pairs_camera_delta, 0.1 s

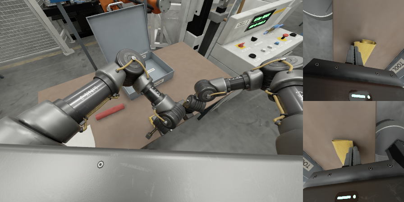R 171 87 694, -20 36 91, 49 84 -23, 2. L 41 156 652, -5 29 96, -49 -84 23, 2. Base. Head 2 58. Camera 1491, 0 -53 -85

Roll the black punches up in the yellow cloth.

R: position x=+2 y=+7 z=+5 rotation rx=+0.0 ry=+0.0 rz=+0.1 grip=-2 | L: position x=+3 y=+8 z=+4 rotation rx=+0.0 ry=+0.1 rz=+0.0 grip=-2 | base forward=+0 left=+0 turn_left=+0.0 | head pan=+0.1 tilt=+0.0
